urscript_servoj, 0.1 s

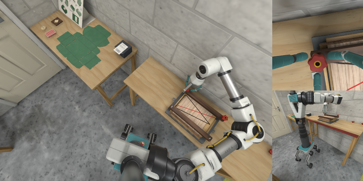R joints 86 49 -71 92 -96 103 14, 560 -221 927, 0 0 -100, -89 -46 0, 44, tips 0 -28 199, 25 14 200, -25 14 200. Torso joints 289. Base. Head 20 69. Camera 106 11 1788, 34 13 -93, 34 -94 -1
servoj([1.5084, 0.8552, -1.2376, 1.6082, -1.6673, 1.7967, 0.2521])
rq_move(190)
set_thumb([0.000, -0.028, 0.199])
set_index([0.025, 0.014, 0.200])
set_middle([-0.025, 0.014, 0.200])
set_torso([0.289])
set_base([0.000, 0.000, 0.0000])
set_head([0.3419, 1.1965])

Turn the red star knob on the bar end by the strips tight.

servoj([1.5251, 0.8573, -1.2610, 1.6059, -1.6575, 1.7855, -0.3586])
rq_move(189)
set_thumb([0.000, -0.029, 0.199])
set_index([0.026, 0.015, 0.199])
set_middle([-0.025, 0.015, 0.199])
